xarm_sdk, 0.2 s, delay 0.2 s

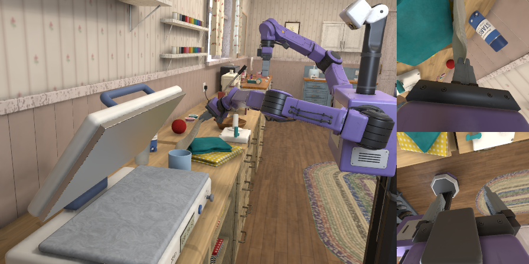R 420 -408 389, 0 0 -100, 0 -100 0, 94. L 676 -197 186, 75 -38 -54, 65 28 71, 3. Camera 336 1329 505, 22 -95 -24, -97 -24 4
right.set_servo_cartesian([420.1, -407.7, 389.3, -180.0, 0.0, 0.0])
right.set_gripper_position(850)
left.set_servo_cartesian([675.8, -196.6, 185.9, 127.5, 27.1, 82.6])
left.set_gripper_position(24)

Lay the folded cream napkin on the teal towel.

right.set_servo_cartesian([420.1, -407.7, 389.6, -180.0, 0.0, 0.0])
left.set_servo_cartesian([625.9, -225.2, 135.5, 126.0, 26.5, 84.4])
left.set_gripper_position(0)
